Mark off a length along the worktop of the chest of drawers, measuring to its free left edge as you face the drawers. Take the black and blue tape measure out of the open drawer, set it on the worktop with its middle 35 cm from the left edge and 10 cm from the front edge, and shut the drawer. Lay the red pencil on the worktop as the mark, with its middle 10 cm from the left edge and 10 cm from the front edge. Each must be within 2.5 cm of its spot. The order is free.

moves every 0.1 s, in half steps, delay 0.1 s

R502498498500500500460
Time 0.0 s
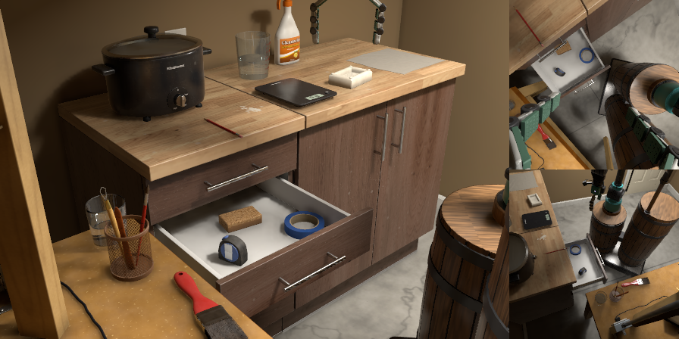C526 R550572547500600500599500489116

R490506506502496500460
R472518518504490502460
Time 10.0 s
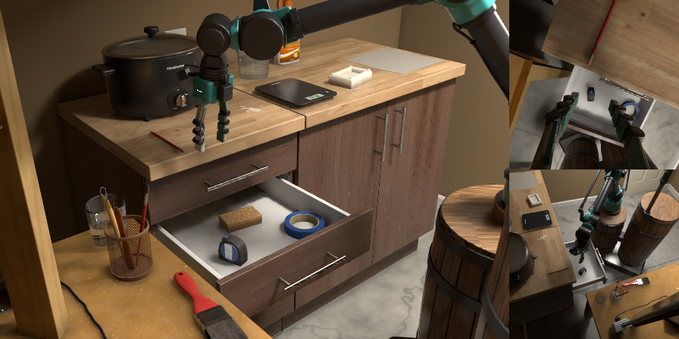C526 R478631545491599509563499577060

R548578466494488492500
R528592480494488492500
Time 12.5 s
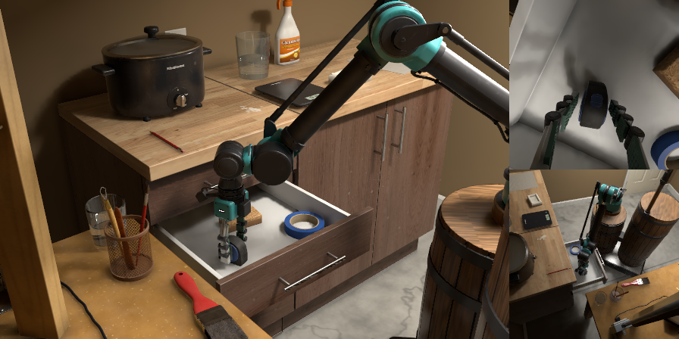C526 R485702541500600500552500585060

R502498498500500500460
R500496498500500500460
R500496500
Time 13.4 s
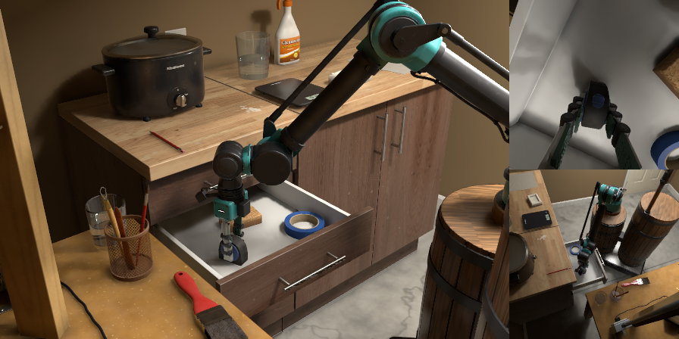C526 R484703541500600500552500585031

R502474498
R502448498
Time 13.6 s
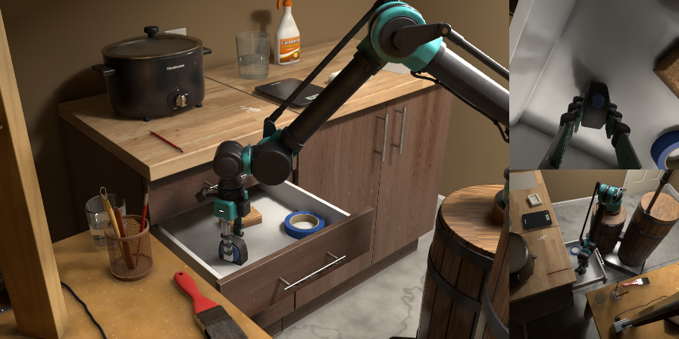C526 R484701541500600500552500585031

R502420498
R502400500500502500500
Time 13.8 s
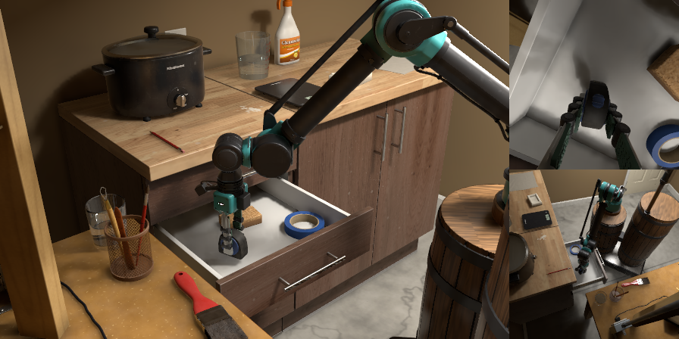C526 R485690541500600500552500585031

R502390500500504500500
R500390498500508502500
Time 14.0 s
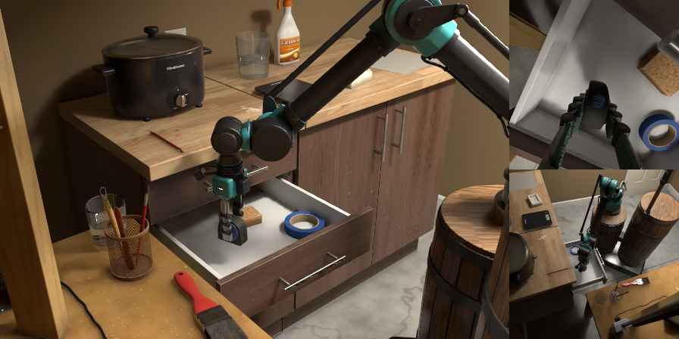C526 R485681541501600500553500585031

R500392498500508502500
R502392498500508500500
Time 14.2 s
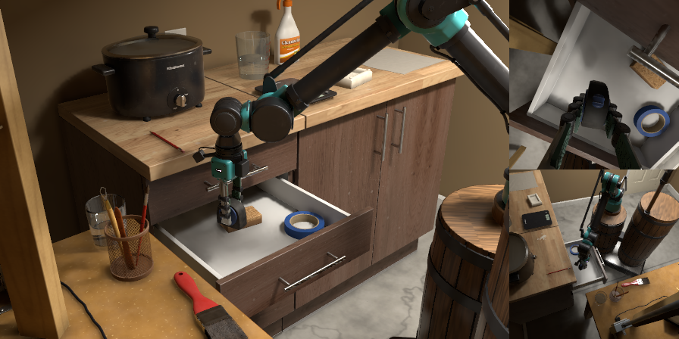C526 R484670541500600500556500583031

R502390500500510500500
R502390500500510500500
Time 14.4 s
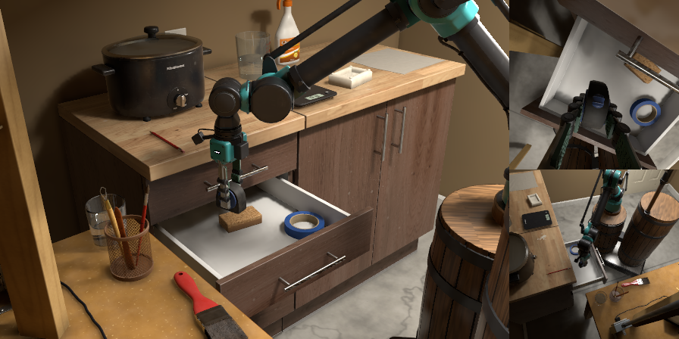C526 R485658541500600500559500581031

R502392500500508500500
R502394502502508502500
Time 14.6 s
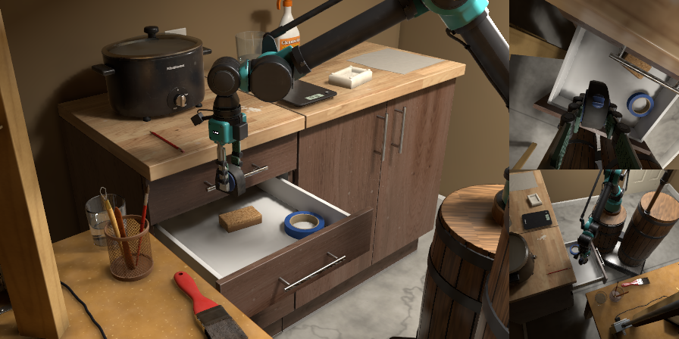C526 R485646541501600500562500579031

R502396512502508502500
R506400528500508500500
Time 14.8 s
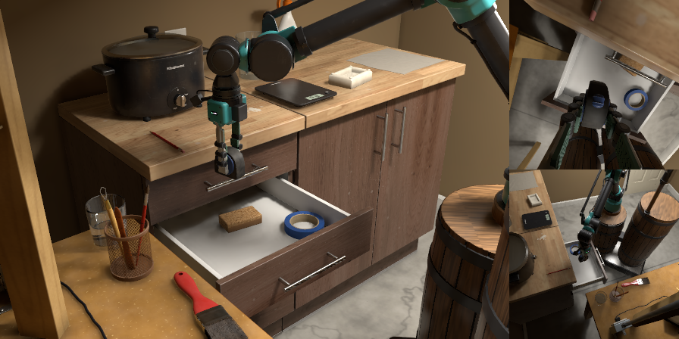C526 R485635542500600501564499577031

R508418556500510500500
R510438578500510502500
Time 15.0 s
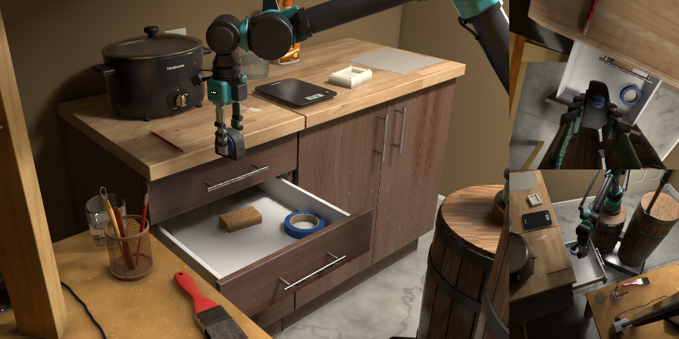C526 R485626548500600501567499574031

R512462594500508502500
R512480602500508500500
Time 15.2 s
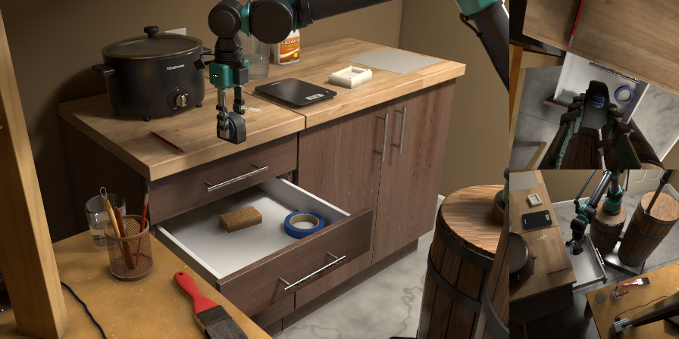C526 R486621558500600500569500572031

R512492604500510500500
R514496604502510500500
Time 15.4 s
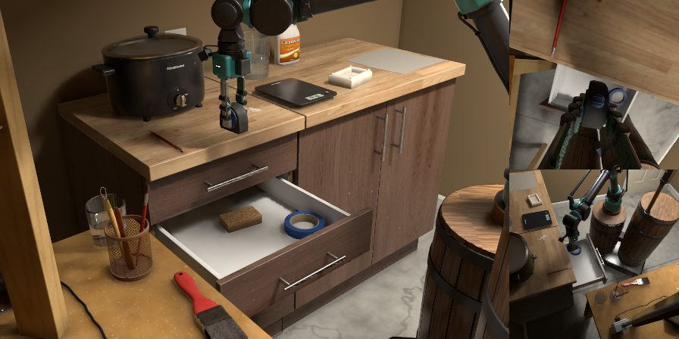C526 R487621570500600499572500570031

R514496604502508500500
R512496604502508500500
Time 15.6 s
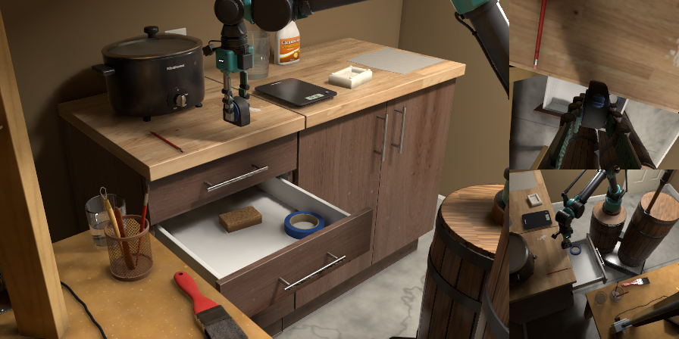C526 R489621581500600500574500567031

R512498604502508500500
R512502600502508500500
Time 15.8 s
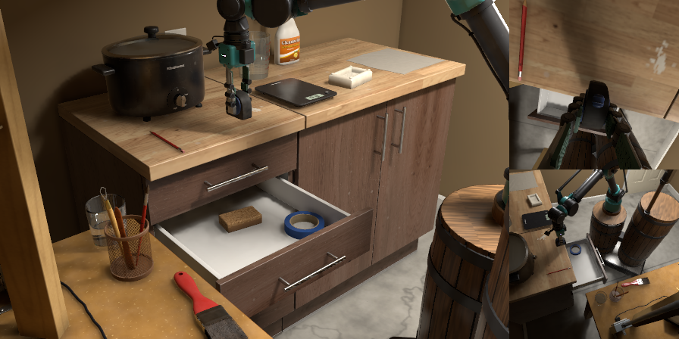C526 R490621593500600500576500565031

R512510586500506500500
R510518568500504500500
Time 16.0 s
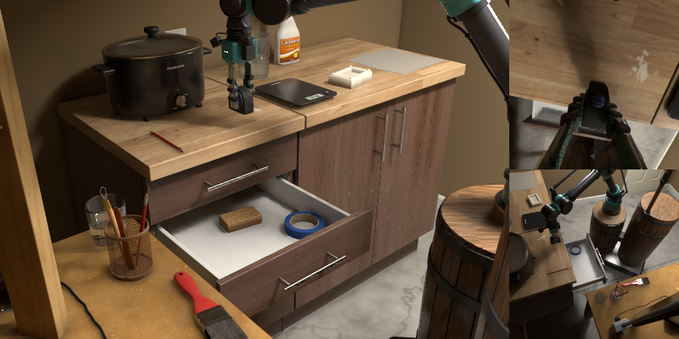C526 R491622603500600500578500563031

R506522544
R504522526
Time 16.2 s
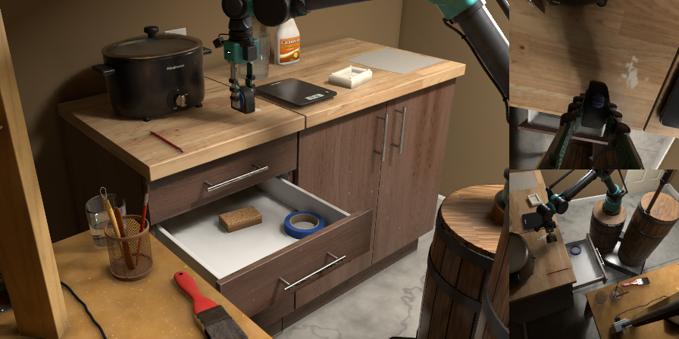C526 R492625609500600500578500562031

R502510510502500500500
R502500502
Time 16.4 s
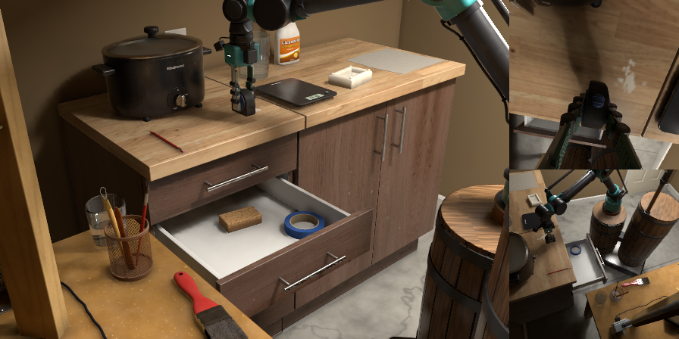C526 R492628610500600500578500562031

hold
hold
R502504498
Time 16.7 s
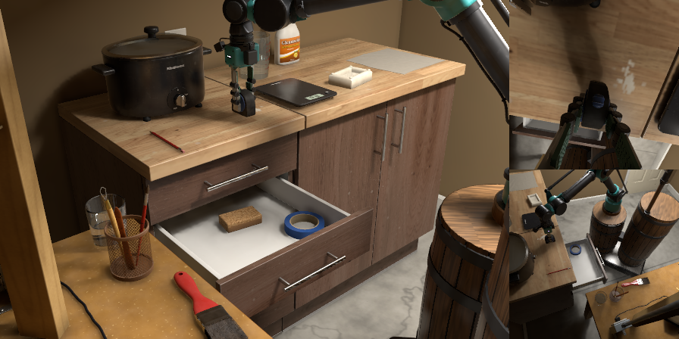C526 R492628610500600500578500562031

R502512498
R502514498
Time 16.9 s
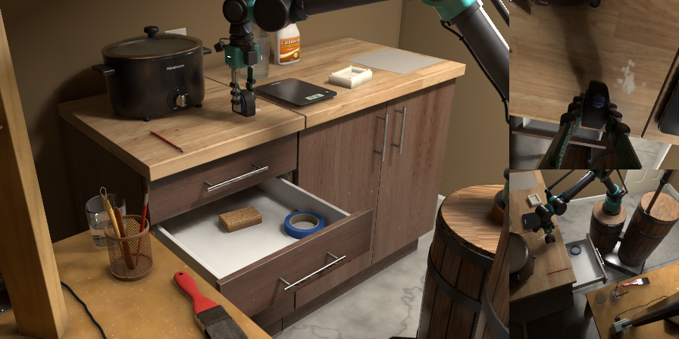C526 R492629610500600500578500562031

R502514498
hold
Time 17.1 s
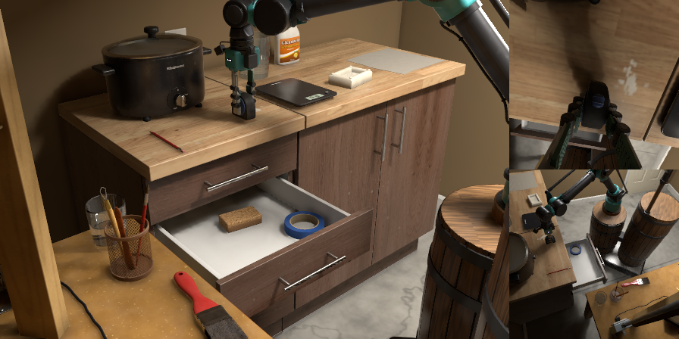C526 R492632610500600500578500562031

hold
hold
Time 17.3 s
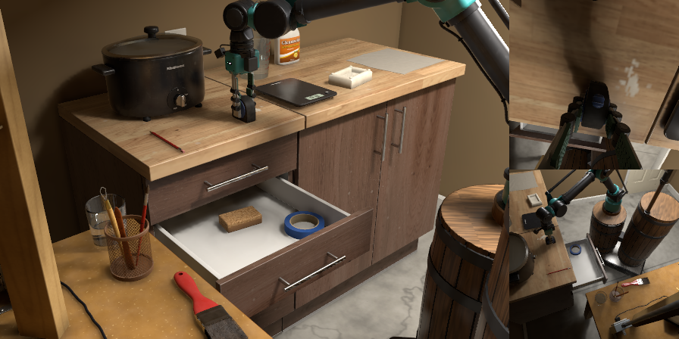C526 R492632610500600500578500562031

R502498498500500500522
hold
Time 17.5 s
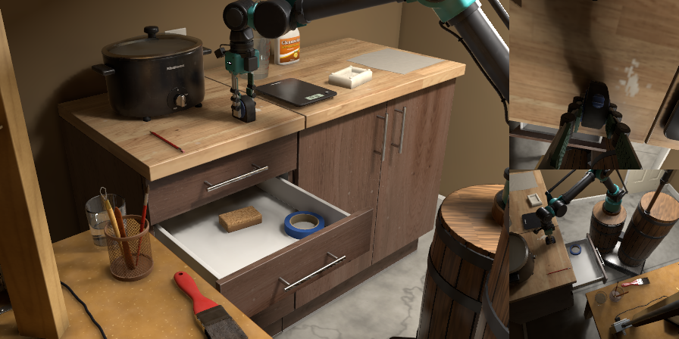C526 R492632610500600500578500562031

hold
hold
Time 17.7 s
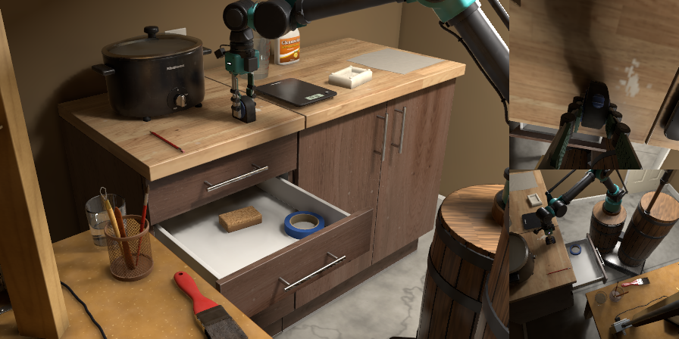C526 R492632610500600500578500562036

hold
R500496500
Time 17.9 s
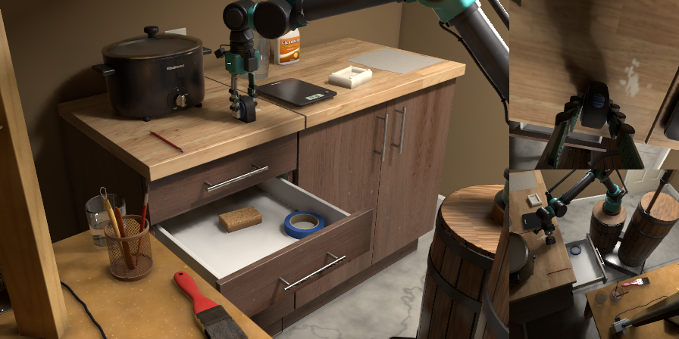C526 R492632610500600500578500562053

hold
hold
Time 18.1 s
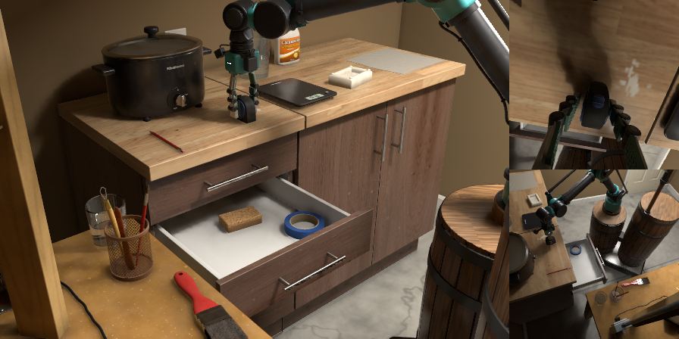C526 R492632610500600500578500562053

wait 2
R516486480502500502500
R532474460
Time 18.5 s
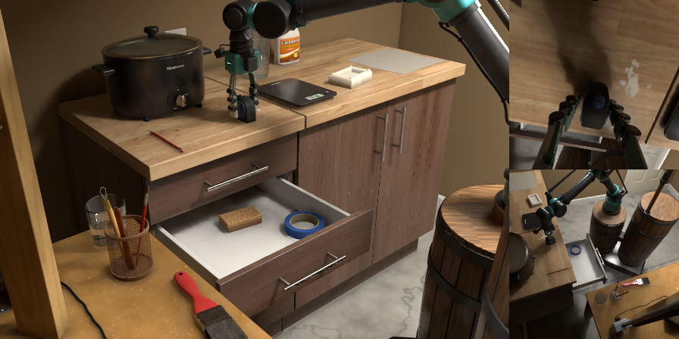C526 R493631609500600501578500562053

R546466438504500504500
R554472424506500504500
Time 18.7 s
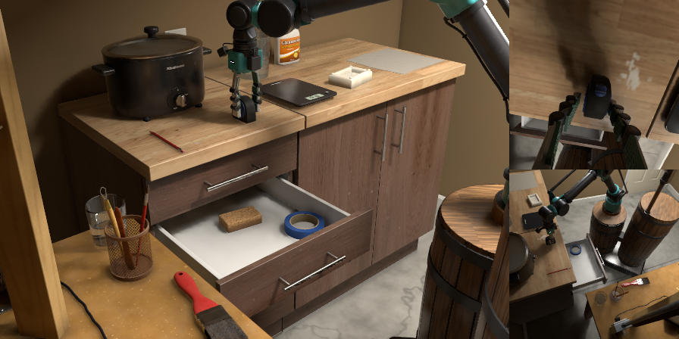C526 R496629604499600501578500562053

R554494412508500506500
R548518406508500506500
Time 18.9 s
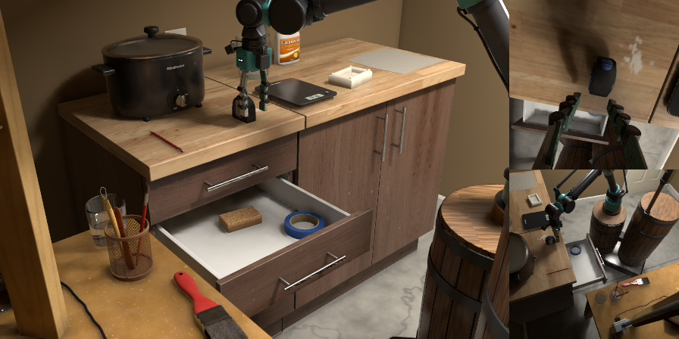C526 R502627596497600504578500562053

R544532404508500506500
R542538406508500506500
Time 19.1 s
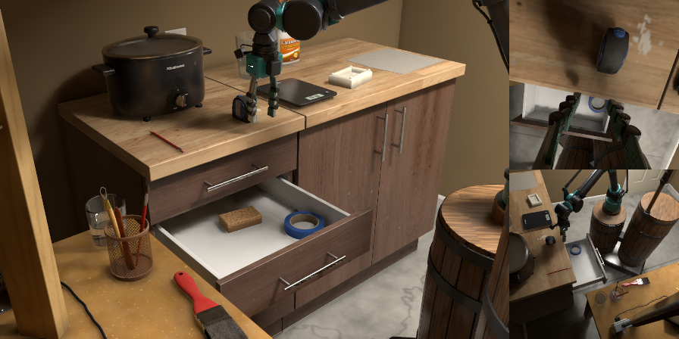C526 R507630585494600508578500562053

R540542406508500506500
R540542406508500506500
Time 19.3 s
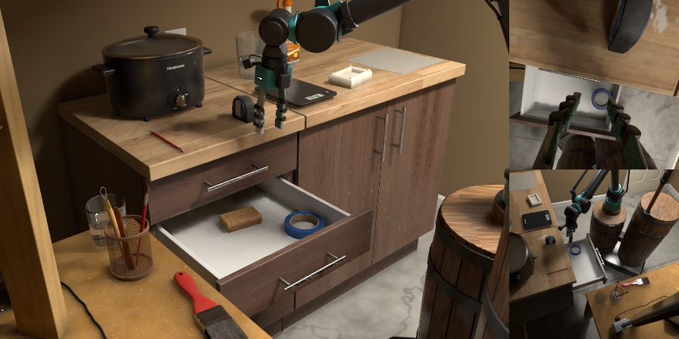C526 R511635575492599511578500562053

R540542406506500506500
R540542408506500506500
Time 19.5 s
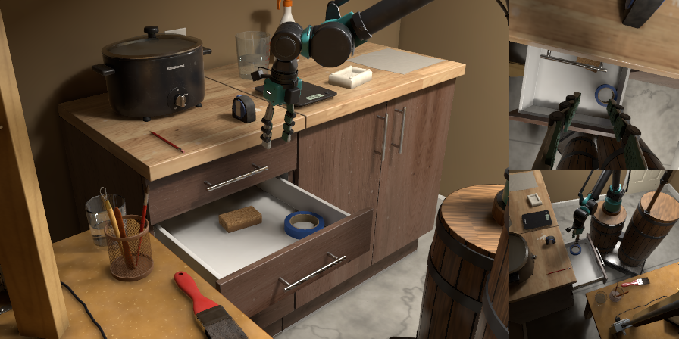C526 R516640565489598515578499562053

R540542406508500506500
R540540406508500506500
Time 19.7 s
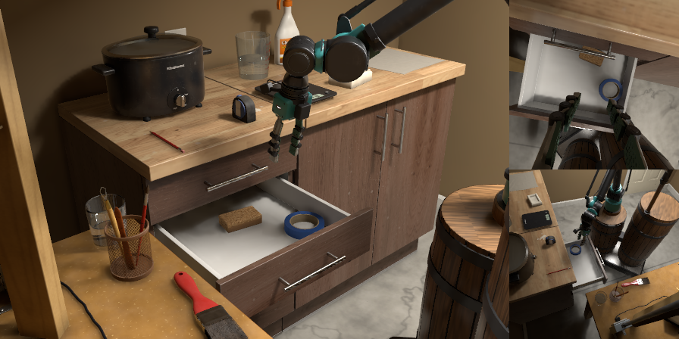C526 R520645555487598518578500562053

R540542408506500506500
R540544408506500506500
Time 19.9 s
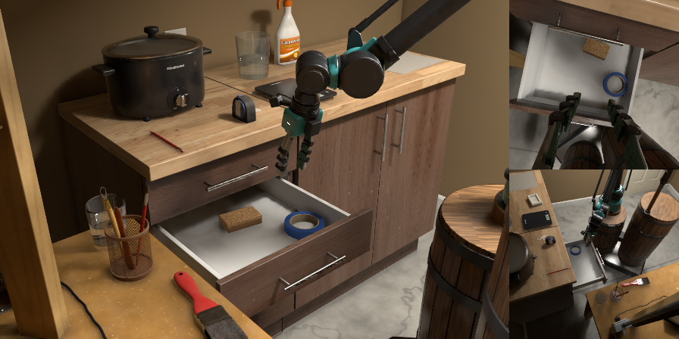C526 R524650544484596521578500562053

R538546408508500506500
R538550410508500506500
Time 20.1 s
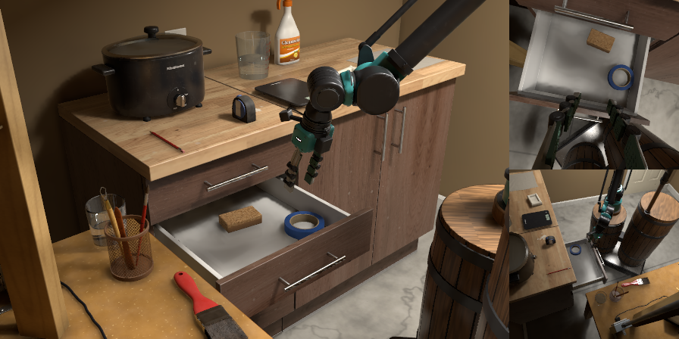C526 R528655534481595524579500562053

R536558416506498506500
R534566422506498506500
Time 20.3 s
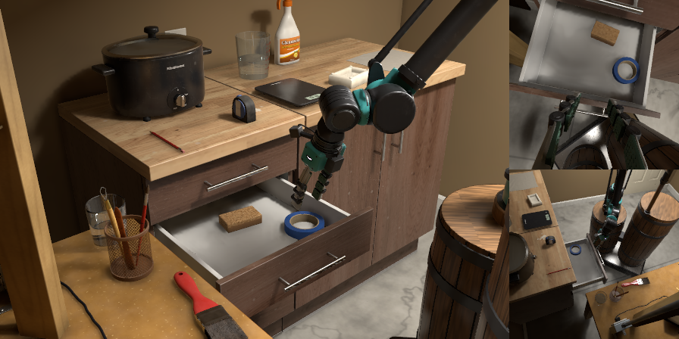C526 R533663523478593528578500562053

R526578440508500506500
R516588462508500504500
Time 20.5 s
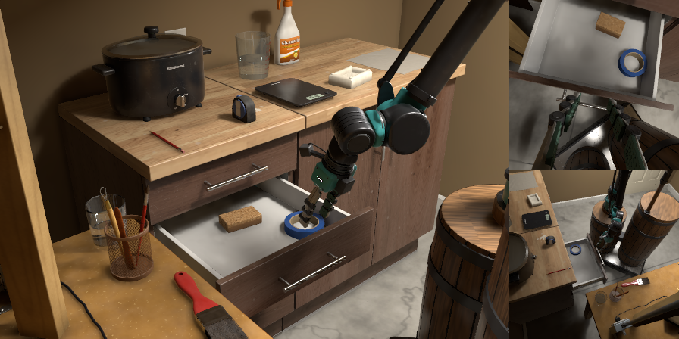C526 R536669517476592530578500563053

R506588484504500504500
R498578500502500502500
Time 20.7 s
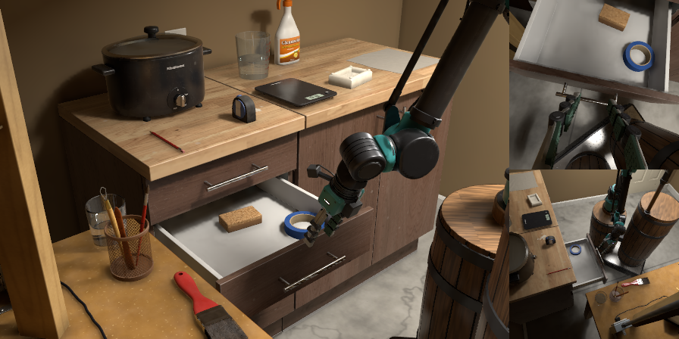C526 R537679514474590533578500563053

R492554512502500500500
R490530516
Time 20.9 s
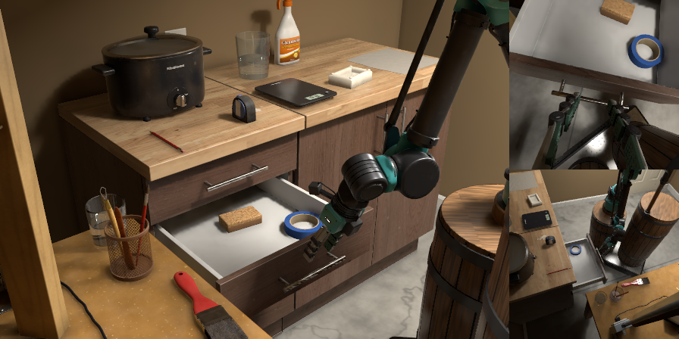C526 R536688514472590534578500563053

R494510510500502500500
R498500502
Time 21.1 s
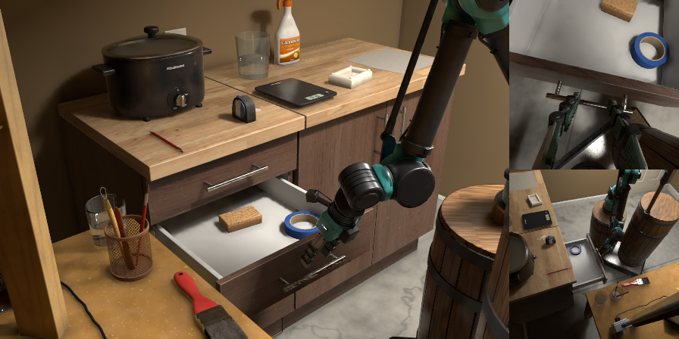C526 R535690516473590535578500562053

hold
hold
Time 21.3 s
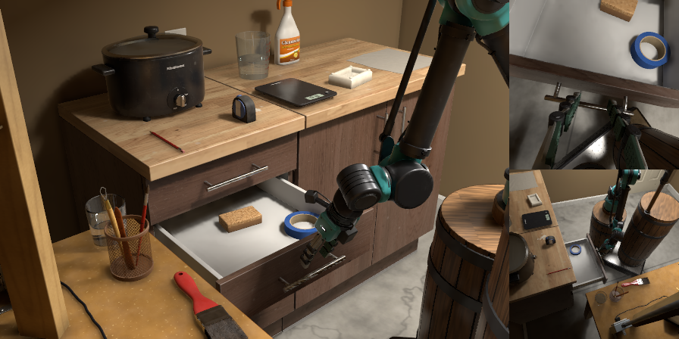C526 R535690516473590535579500562053

R492498510
R482498524502498502500
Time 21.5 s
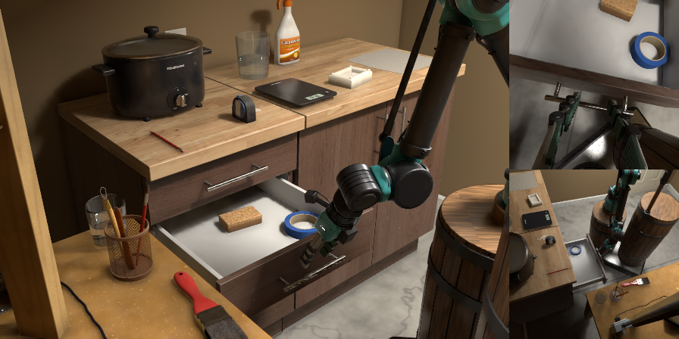C526 R534690517473590535578500562053

R474498536504500502500
R466498544506500504500
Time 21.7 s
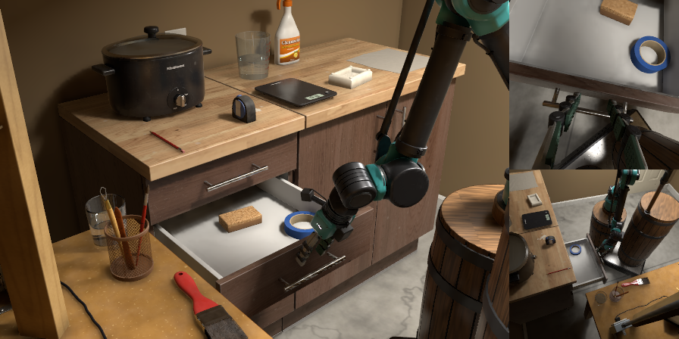C526 R530690522472589536578499562053

R450500564508500508500
R440500576510500510500
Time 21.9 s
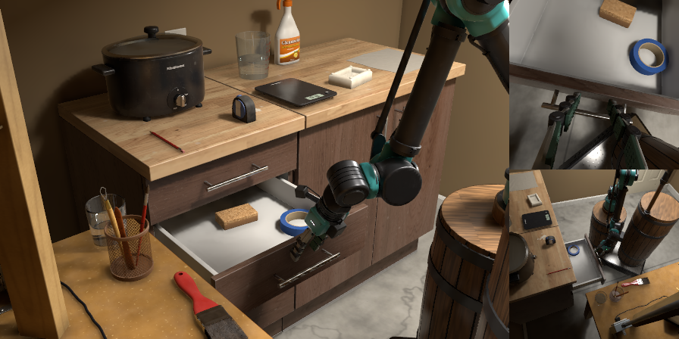C526 R526690527470588538578500562053

R434500584512500510500
R432500586512500510500
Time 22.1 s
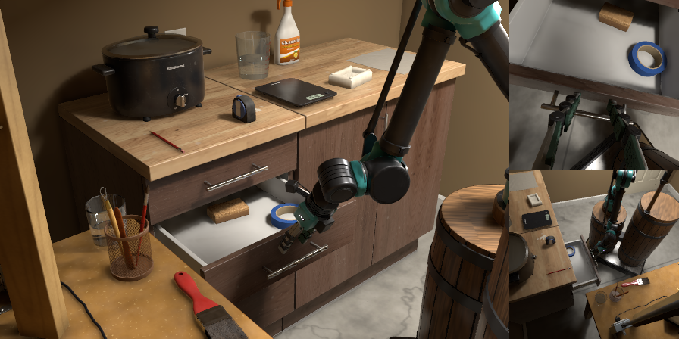C526 R519691536467585541578500562054

R432500586512500510500
R432500586514500510500
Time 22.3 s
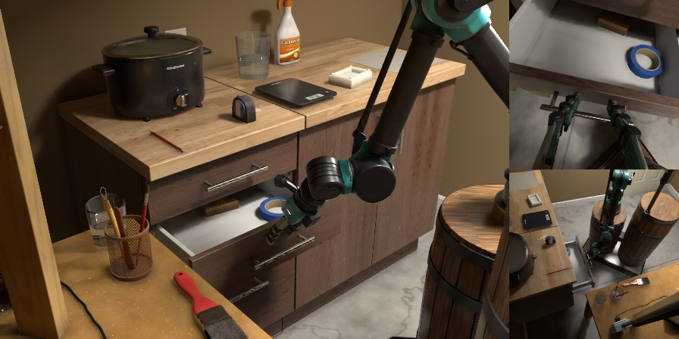C526 R511691545464582545578500562053

R432498586514500510500
R434498584512500510500
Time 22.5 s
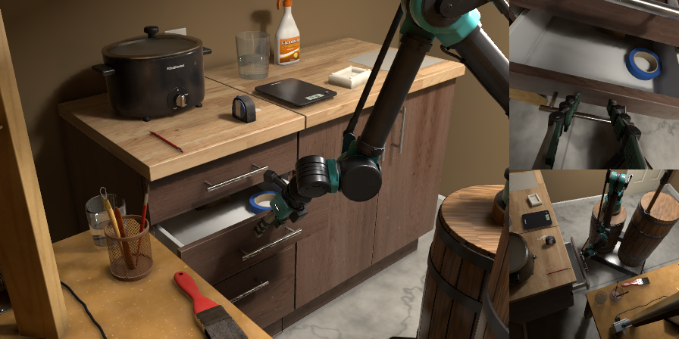C526 R504691555461578549578499562053

R438498578510500510500
R444498572510500508500
